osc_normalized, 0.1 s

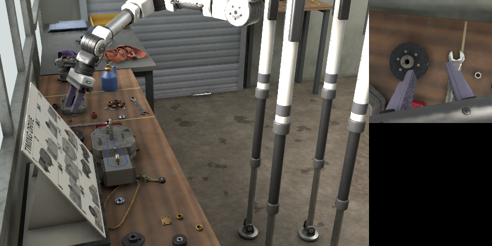R 835 121 100, 38 24 -89, 55 -83 1, 47. Base. Camera 491 1485 690, -3 -90 -43, -100 3 0

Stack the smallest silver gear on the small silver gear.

[-0.004, 0.058, -0.009, -0.002, 0.000, 0.108, 0.15, 0.000, 0.000, 0.000]
